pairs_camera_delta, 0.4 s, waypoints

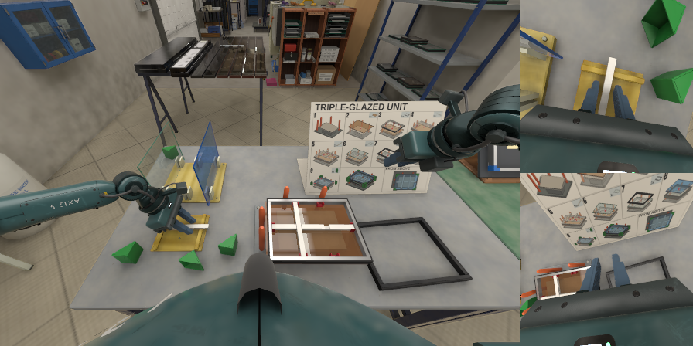R 327 -27 451, -1 23 97, 100 0 1, 22. L -216 162 576, 44 63 64, 1 70 -71, 26. Base. Head 0 45. Camera 549, 0 -71 -71

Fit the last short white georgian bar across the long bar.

R: position x=+0 y=+1 z=-1 rotation rx=+0.0 ry=-0.6 rz=-0.6 | L: position x=+0 y=+0 z=+0 rotation rx=+0.5 ry=-0.4 rz=+0.3 grip=-18 | base forward=+0 left=-1 turn_left=+0.0
